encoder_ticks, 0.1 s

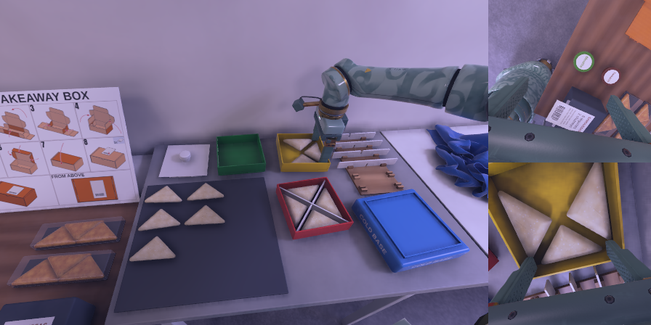R joints 106 57 -109 80 -112 90 -71, 562 -407 38, 0 0 -100, 92 -39 0, 97. L joints 127 108 -98 138 148 -135 -9, 285 429 155, -1 0 -100, 100 0 -1, 110. Torso joints 236. Base. Head -21 46. Camera 187 -28 471, 66 -25 -71, -35 -94 0
3259,2691,811,2959,777,3067,1238,97,3496,3280,933,3615,3728,509,1950,110,236,0,0,2048,1814,2566

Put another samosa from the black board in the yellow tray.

3286,2692,810,2967,774,3097,1229,102,3497,3280,933,3615,3728,509,1950,110,236,0,0,2048,1816,2566
